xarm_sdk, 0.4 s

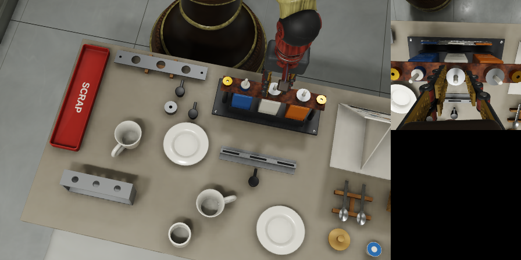R 429 465 158, 0 0 -100, -44 90 0, 34. Camera 965 582 1221, -29 -19 -94, -57 82 0
arm.set_servo_cartesian([429.1, 465.0, 158.3, 180.0, 0.1, -154.0])
arm.set_gripper_position(217)

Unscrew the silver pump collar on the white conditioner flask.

arm.set_servo_cartesian([428.7, 464.4, 158.4, 180.0, 0.1, -145.0])
arm.set_gripper_position(314)
